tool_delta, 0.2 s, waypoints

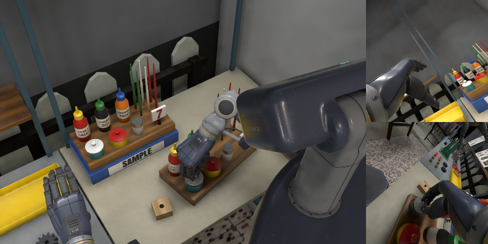R 31 974 666, -4 100 3, -78 -1 -63, 5, tips 16 33 124, 24 55 125, 7 52 125, -10 43 56, -22 41 51. L -255 816 506, -35 50 79, 20 87 -46, 96, tips 15 12 123, 21 -106 124, 4 -106 125, -13 -107 122, -28 -104 102. Base. Camera 1070, 0 75 66, 100 0 0

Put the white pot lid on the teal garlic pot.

R500500507501501500495t501515495i497491497m499493496r500500500l501499501 L500500500t500500500i500500500m500500500 B501500500
